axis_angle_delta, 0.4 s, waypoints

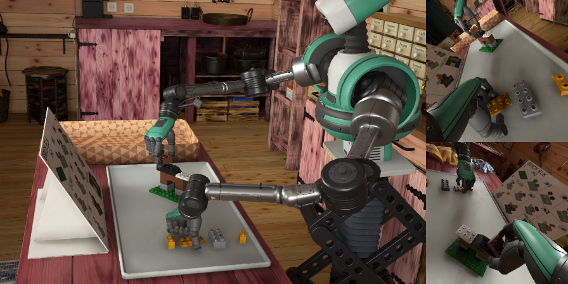R 567 -112 101, -13 10 -99, 60 80 0, 25, tips 15 20 124, 15 75 125, 6 44 71, -10 41 62, -22 40 57. L 495 229 6, -8 -3 -100, -33 94 0, 27, tips 17 -18 106, 16 -76 108, 6 -43 74, -10 -40 66, -21 -39 60. Base. Camera 556 1507 711, -8 -95 -32, -100 7 4

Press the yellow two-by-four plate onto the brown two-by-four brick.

right position: 0.0 0.0 0.4; gripper: 2.6; thumb: -0.1 -0.1 0.0; index: 0.0 0.1 0.0; middle: 0.0 -0.1 0.4; ring: 0.0 0.1 0.2; little: 0.1 -0.1 0.2
left position: 0.0 0.0 -0.1; gripper: 2.7; thumb: 0.0 0.0 0.0; index: 0.0 0.1 0.0; middle: 0.0 0.0 0.0; ring: 0.0 0.0 0.0; little: 0.0 0.0 0.0
base: 0.0 0.0 0.0
